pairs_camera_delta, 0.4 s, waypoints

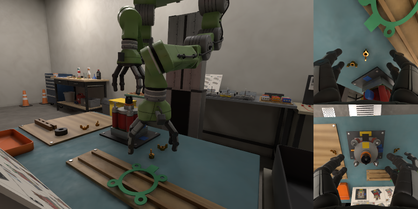R -107 -60 619, -4 98 20, 83 14 -54, 101, tips 19 -59 147, 18 58 147, -18 58 147, -18 -58 146. L -14 124 479, -6 94 33, -98 1 -19, 114, tips 19 65 147, 18 -65 147, -18 -64 147, -18 64 147. Base. Camera 263, 3 -98 -20

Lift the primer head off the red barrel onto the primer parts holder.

R: position x=-1 y=+19 z=+4 rotation rx=-0.1 ry=-0.3 rz=+0.0 grip=-10 thumb thumb_x=+0 thumb_y=+7 thumb_z=+0 index index_x=+0 index_y=-7 index_z=+1 middle middle_x=+0 middle_y=-9 middle_z=+1 ring ring_x=+0 ring_y=+9 ring_z=+1 | L: position x=+0 y=+0 z=+0 rotation rx=+0.0 ry=-0.3 rz=-0.1 thumb thumb_x=+0 thumb_y=+0 thumb_z=+0 index index_x=+0 index_y=+0 index_z=+1 middle middle_x=+0 middle_y=+0 middle_z=+0 ring ring_x=+0 ring_y=+0 ring_z=+0 | base forward=+0 left=+0 turn_left=+0.0
